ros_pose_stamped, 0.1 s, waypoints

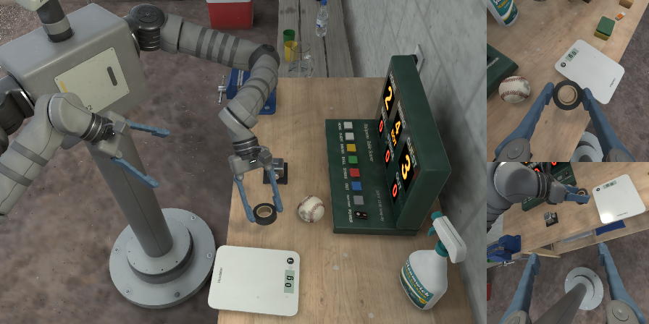R 400 -25 1120, 35 53 -77, 56 -78 -28, 124. L 640 97 989, 56 -26 -79, -41 -91 1, 60. Camera 1023 -298 1843, -48 43 -77, 72 69 -6
right_pose: {position: {x: 0.3998, y: -0.0248, z: 1.1199}, orientation: {x: -0.907, y: -0.249, z: -0.255, w: 0.222}}
right_gripper: {position: 0.1240}
left_pose: {position: {x: 0.6402, y: 0.0973, z: 0.9885}, orientation: {x: 0.925, y: -0.197, z: 0.316, w: 0.074}}
left_gripper: {position: 0.0601}

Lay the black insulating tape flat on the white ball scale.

right_pose: {position: {x: 0.3997, y: -0.0250, z: 1.1200}, orientation: {x: -0.907, y: -0.249, z: -0.256, w: 0.223}}
left_pose: {position: {x: 0.6880, y: -0.0095, z: 0.9685}, orientation: {x: 0.965, y: -0.089, z: 0.244, w: 0.023}}
left_gripper: {position: 0.0464}
